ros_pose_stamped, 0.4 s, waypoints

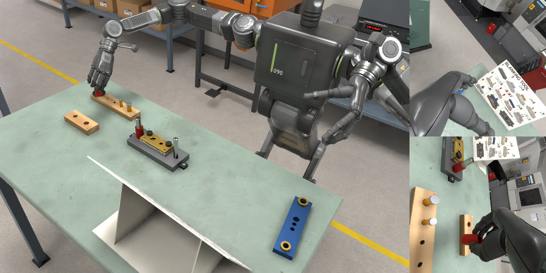R 425 -624 133, 35 -29 -89, 63 77 0, 16, tips 15 30 124, 21 61 126, 3 63 126, -12 55 122, -27 57 109. L 404 214 370, 57 -68 -47, -55 -73 40, 96, tips 15 12 123, 21 -106 124, 4 -106 125, -13 -107 122, -28 -104 102. Base. Camera 1087 369 816, -63 -45 -63, -61 79 5
right_pose: {position: {x: 0.4253, y: -0.6238, z: 0.1333}, orientation: {x: 0.328, y: 0.915, z: -0.078, w: 0.220}}
right_gripper: {position: 0.0165}
right_thumb: {thumb_x: 0.0154, thumb_y: 0.0304, thumb_z: 0.1241}
right_index: {index_x: 0.0208, index_y: 0.0609, index_z: 0.1258}
right_middle: {middle_x: 0.0034, middle_y: 0.0628, middle_z: 0.1257}
right_ring: {ring_x: -0.0123, ring_y: 0.0555, ring_z: 0.1216}
right_little: {little_x: -0.0273, little_y: 0.0574, little_z: 0.1088}
left_pose: {position: {x: 0.4036, y: 0.2136, z: 0.3704}, orientation: {x: 0.839, y: -0.175, z: 0.404, w: 0.320}}
left_gripper: {position: 0.0960}
left_thumb: {thumb_x: 0.0150, thumb_y: 0.0120, thumb_z: 0.1231}
left_index: {index_x: 0.0211, index_y: -0.1056, index_z: 0.1242}
left_middle: {middle_x: 0.0040, middle_y: -0.1062, middle_z: 0.1253}
left_ring: {ring_x: -0.0126, ring_y: -0.1069, ring_z: 0.1215}
left_little: {little_x: -0.0282, little_y: -0.1044, little_z: 0.1022}
base: {forward: 0.0000, left: 0.0000, turn_left: 0.000}

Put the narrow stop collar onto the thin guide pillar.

right_pose: {position: {x: 0.4507, y: -0.5411, z: 0.1729}, orientation: {x: 0.328, y: 0.916, z: -0.077, w: 0.220}}
right_gripper: {position: 0.0015}
right_thumb: {thumb_x: 0.0169, thumb_y: 0.0460, thumb_z: 0.1191}
right_index: {index_x: 0.0203, index_y: 0.0503, index_z: 0.1225}
right_middle: {middle_x: 0.0039, middle_y: 0.0566, middle_z: 0.1234}
right_ring: {ring_x: -0.0122, ring_y: 0.0561, ring_z: 0.1215}
right_little: {little_x: -0.0272, little_y: 0.0576, little_z: 0.1088}
left_pose: {position: {x: 0.4038, y: 0.2135, z: 0.3703}, orientation: {x: 0.839, y: -0.175, z: 0.404, w: 0.320}}
base: {forward: 0.0000, left: -0.0001, turn_left: 0.000}
